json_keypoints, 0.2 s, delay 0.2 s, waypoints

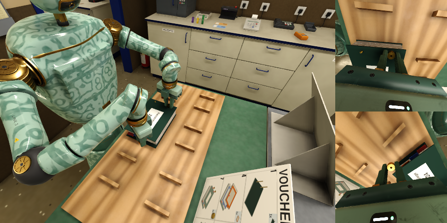R 475 -150 109, 0 0 -100, -87 50 0, 21. L 472 110 79, 0 0 -100, 99 -15 0, 21. Base. Camera 702 -408 609, -29 63 -72, 90 43 2
{"right": {"points": [475.7, -149.4, 228.7, 493.0, -159.9, 108.6, 457.6, -139.7, 108.7]}, "left": {"points": [471.5, 109.5, 198.8, 492.2, 106.8, 78.9, 451.8, 112.7, 78.7]}, "base": [0.0, 0.0, 0.000]}

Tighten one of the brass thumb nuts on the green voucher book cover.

{"right": {"points": [475.7, -149.0, 228.1, 490.1, -158.1, 108.1, 460.4, -141.1, 108.1]}, "left": {"points": [470.6, 108.8, 197.0, 495.6, 103.4, 76.8, 444.5, 116.9, 77.2]}, "base": [0.0, -0.1, 0.000]}
